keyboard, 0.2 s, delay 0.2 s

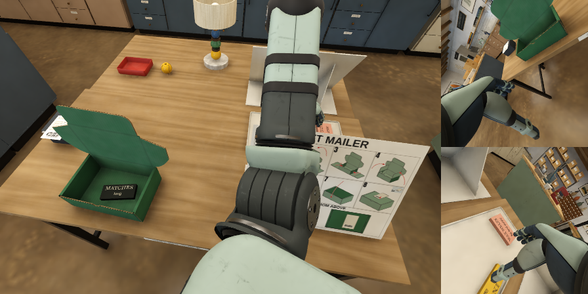R 304 553 533, 2 100 0, 100 -2 -2, 80, tips 13 -7 104, 18 85 105, 3 85 106, -10 86 103. L -406 503 -60, -10 99 3, 42 7 -90, 81, tips 13 11 103, 18 -89 104, 3 -89 105, -10 -90 102. Base. Head -61 53. Camera 665, 0 80 60, 100 0 0

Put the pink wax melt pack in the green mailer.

R> d43 f8 w10 e3
